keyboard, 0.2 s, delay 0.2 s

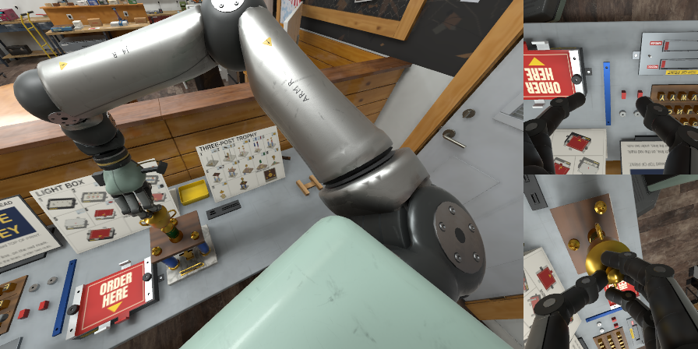R -304 416 244, 9 98 -19, 26 -21 -94, 10, tips 0 -11 143, 23 -1 144, 0 17 149, -23 -1 143. L -674 523 -40, 1 100 0, -94 0 -34, 55, tips 0 37 144, 23 -102 129, 0 -36 147, -23 -103 129. Base. Camera 784, 0 75 66, 100 0 0

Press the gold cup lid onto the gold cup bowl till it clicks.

R> z4 thumb 0 -1 1 index 0 2 0 middle 0 2 1 ring 0 2 0
